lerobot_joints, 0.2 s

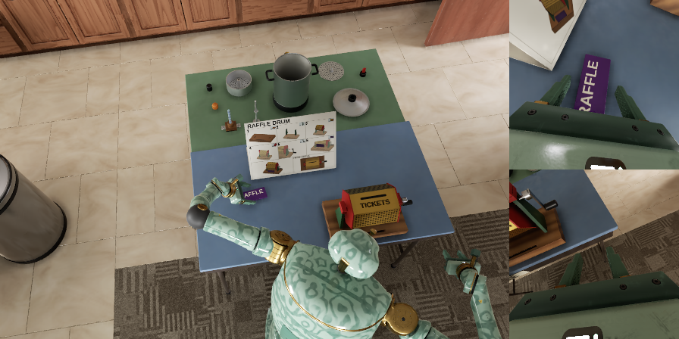R joints 119 98 -99 132 -111 53 -5, 501 -342 157, 65 35 -67, 47 -88 0, 44. L joints 61 115 -88 103 -25 48 -122, 356 526 27, 52 -47 -71, -68 -73 -1, 82. Torso joints 173. Base. Camera -304 5 1758, 39 29 -87, 53 -84 -4
{"right_j1.pos": 118.8, "right_j2.pos": 97.6, "right_j3.pos": -99.3, "right_j4.pos": 132.4, "right_j5.pos": -110.7, "right_j6.pos": 53.1, "right_j7.pos": -4.6, "right_grip.pos": 40, "left_j1.pos": 61.4, "left_j2.pos": 115.4, "left_j3.pos": -88.5, "left_j4.pos": 103.5, "left_j5.pos": -25.0, "left_j6.pos": 48.1, "left_j7.pos": -121.6, "left_grip.pos": 75, "t1.pos": 172.7, "forward.pos": 0.0, "left.pos": 0.0, "turn_left.pos": 0.0}

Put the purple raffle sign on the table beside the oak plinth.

{"right_j1.pos": 118.8, "right_j2.pos": 97.7, "right_j3.pos": -99.3, "right_j4.pos": 132.4, "right_j5.pos": -110.8, "right_j6.pos": 53.1, "right_j7.pos": -4.6, "right_grip.pos": 40, "left_j1.pos": 61.6, "left_j2.pos": 113.8, "left_j3.pos": -89.4, "left_j4.pos": 103.2, "left_j5.pos": -24.3, "left_j6.pos": 46.2, "left_j7.pos": -121.6, "left_grip.pos": 75, "t1.pos": 172.8, "forward.pos": 0.0, "left.pos": 0.0, "turn_left.pos": 0.0}
